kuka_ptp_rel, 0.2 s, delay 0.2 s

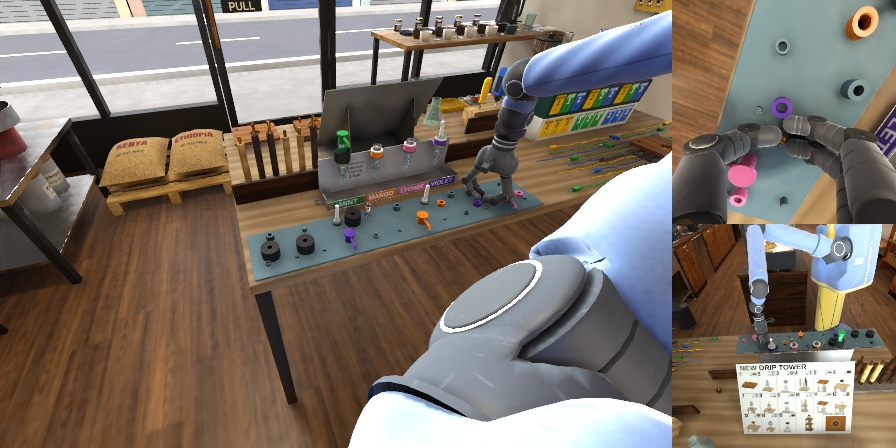R joints 29 117 -59 100 -59 18 91, 332 -916 810, 1 0 -100, 100 -9 1, 2, tips 0 -14 158, 15 8 159, -15 13 160. Torso joints 550. Base. Camera 111 -68 1373, 54 -52 -66, -70 -71 0

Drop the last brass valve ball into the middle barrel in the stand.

PTP_REL {A1 -1.52, A2 1.46, A3 3.84, A4 0.21, A5 -2.14, A6 1.97, A7 -5.14}
GRIP(0.4)
